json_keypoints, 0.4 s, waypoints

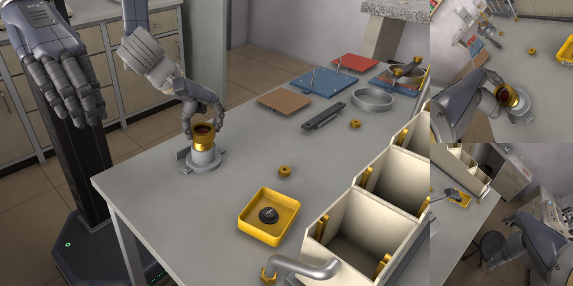R 468 -156 284, 0 0 -100, 100 0 0, 96, tips 15 -12 123, 21 106 124, 4 106 125, -13 107 122, -28 104 102. L 448 107 94, 0 0 -100, -22 -97 0, 52, tips 15 -13 125, 24 -80 126, 6 -80 125, -10 -42 56, -22 -42 51. Base. Camera 911 -304 506, -58 56 -59, 70 71 -1
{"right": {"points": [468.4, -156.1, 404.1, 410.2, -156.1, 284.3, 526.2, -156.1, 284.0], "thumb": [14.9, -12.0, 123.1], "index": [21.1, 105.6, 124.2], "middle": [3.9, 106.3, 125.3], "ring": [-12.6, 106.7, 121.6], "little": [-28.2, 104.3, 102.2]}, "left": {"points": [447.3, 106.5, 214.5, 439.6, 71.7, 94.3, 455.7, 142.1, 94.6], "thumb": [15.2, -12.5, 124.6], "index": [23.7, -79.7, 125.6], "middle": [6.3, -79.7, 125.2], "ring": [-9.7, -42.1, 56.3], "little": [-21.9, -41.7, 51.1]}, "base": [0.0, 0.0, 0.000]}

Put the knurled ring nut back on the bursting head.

{"right": {"points": [468.1, -156.4, 404.1, 409.9, -156.6, 284.2, 525.9, -156.5, 284.1]}, "left": {"points": [447.4, 106.4, 206.5, 441.1, 78.9, 86.3, 454.2, 134.9, 86.6], "thumb": [16.0, -30.6, 122.6], "index": [22.6, -70.5, 124.8], "middle": [6.3, -71.4, 123.4], "ring": [-9.8, -41.9, 56.0], "little": [-21.4, -41.2, 51.4]}, "base": [-0.6, 0.3, 0.000]}
